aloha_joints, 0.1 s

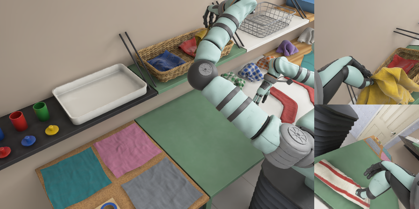R joints 32 48 -19 108 116 -102 -17, 426 -195 134, 0 0 -100, 1 100 0, 40, tips 12 13 104, 18 66 105, 3 66 105. L joints 115 45 -57 87 94 -110 96, 580 47 562, 36 -1 -93, -93 4 -36, 0, tips 11 -29 105, 18 -39 105, 2 -41 106. Torso joints 237. Base. Camera -146 796 1028, 64 -42 -65, -58 -81 -4
[2.009, 0.786, -0.986, 1.518, 1.642, -1.919, 1.681, 0.00, 0.011, -0.029, 0.105, 0.018, -0.039, 0.105, 0.002, -0.041, 0.106, 0.556, 0.832, -0.328, 1.894, 2.026, -1.782, -0.296, 0.49, 0.012, 0.013, 0.104, 0.018, 0.066, 0.105, 0.003, 0.066, 0.105, 0.237, 0.000, 0.000, 0.000]

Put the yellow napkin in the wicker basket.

[2.010, 0.736, -0.992, 1.412, 1.581, -1.883, 1.627, 0.00, 0.014, -0.048, 0.098, 0.016, -0.028, 0.100, 0.004, -0.035, 0.102, 0.556, 0.832, -0.328, 1.894, 2.027, -1.782, -0.296, 0.50, 0.013, 0.014, 0.104, 0.018, 0.065, 0.105, 0.003, 0.065, 0.105, 0.237, 0.000, 0.000, 0.000]
